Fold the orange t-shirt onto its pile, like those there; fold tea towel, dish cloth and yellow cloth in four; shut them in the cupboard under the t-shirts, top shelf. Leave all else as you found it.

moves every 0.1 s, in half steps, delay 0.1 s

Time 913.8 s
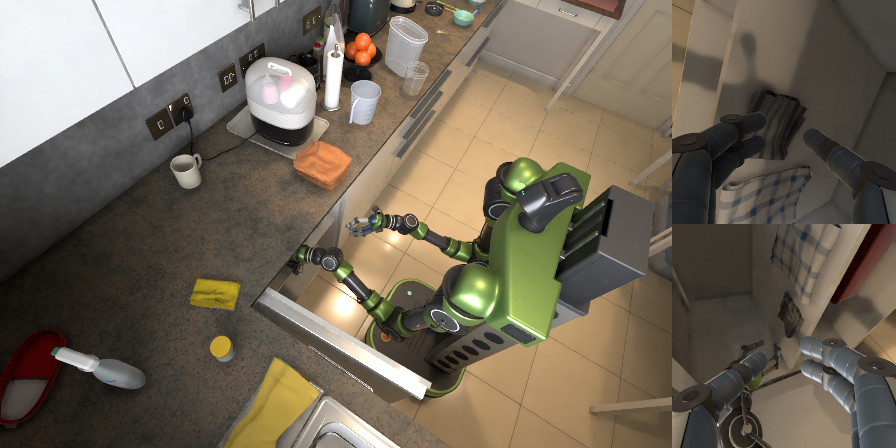C557 R542798436410543496543590502028t500477645i512522646m488522647e681804412 L475815404442579518424439522032t500526645i512476646m488476647e585805338

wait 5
R500500498
hold
hold
R500500500
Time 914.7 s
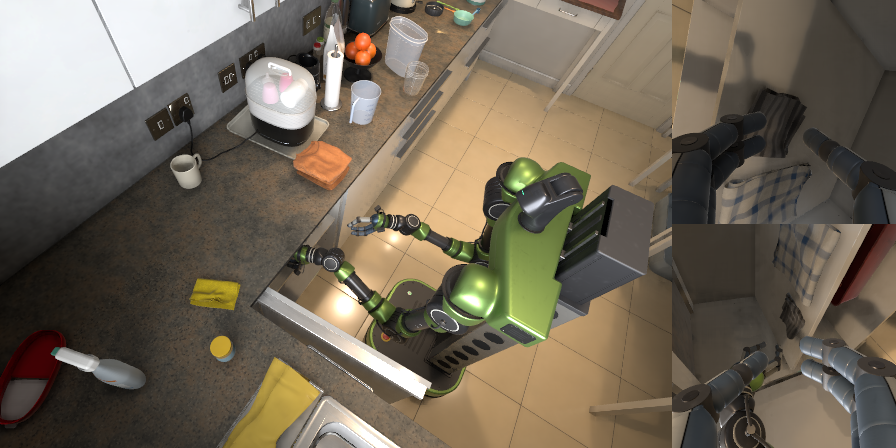C557 R543798436410543497543590502028t500477645i512522646m488522647e682804411 L476815404441579518425438522032t500526645i512476646m488476646e586806337

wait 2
L511496491t500502500i500498500m500498500
L522490482500498500500
L540484468500494498500m500498500
L551476457500490496500
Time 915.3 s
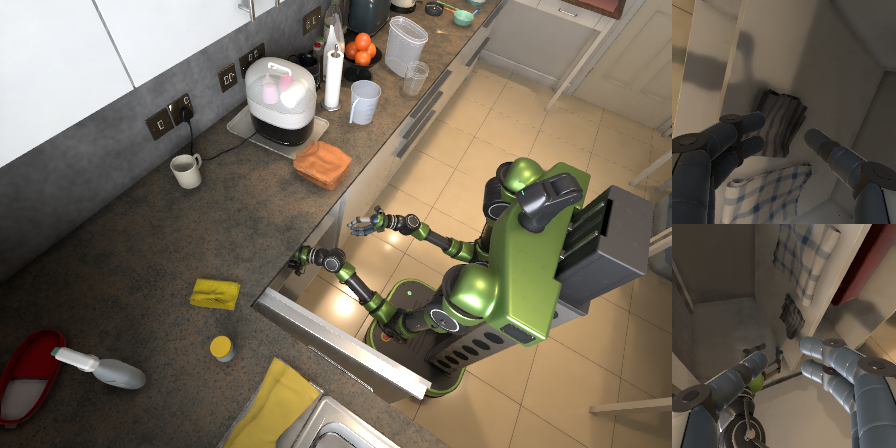C557 R543798436410543497543590502028t500477645i512522646m488522647e682804411 L477815403441579518424438522035t500527645i512475646m488475647e587806336

L558472450499486494500
L556468448497484494500
L554466448497482494500
L552464447497482494500
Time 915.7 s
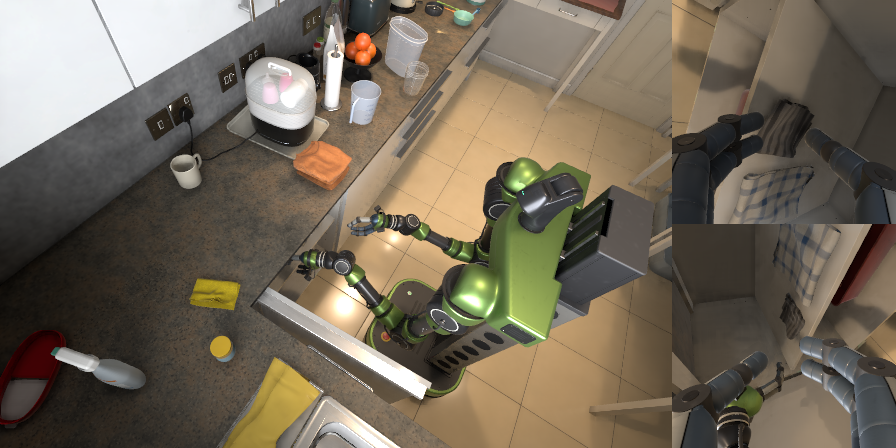C557 R543798436410543497543590502028t500477645i512522646m488522647e682804411 L486810395442581513421441517036t500527645i512474646m488474647e593807332

L548460445497478492500
L544456445497476490500
L538454446497472490500
L534454447497470490500
